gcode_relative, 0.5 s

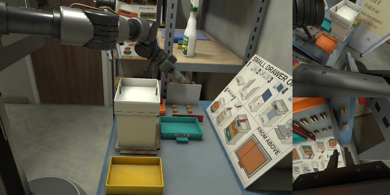R 715 106 991, 77 -2 -64, 2 100 0, 20. L 430 135 1063, 26 -70 -67, -93 -36 0, 29. Base. Camera 534 -731 1332, 3 89 -46, 100 -2 4

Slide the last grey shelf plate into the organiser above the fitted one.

T1 G91 G1 X16.5 Y-0.5 Z-29.6 A0.4 B-0.2 C0.0 S20.1
